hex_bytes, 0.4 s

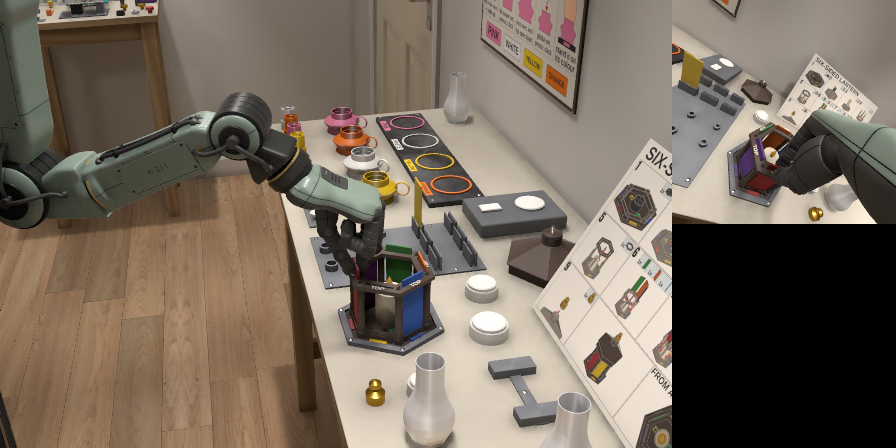R 11 593 987, 10 100 0, 100 -10 -2, 0, tips 19 44 149, 22 63 150, 8 54 76, -13 52 67. Base. Camera 1556, -2 47 88, 100 3 0

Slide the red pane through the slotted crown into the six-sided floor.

8008017FA800800800F658067A17FA7EF8837F68008048258007F2826800800800
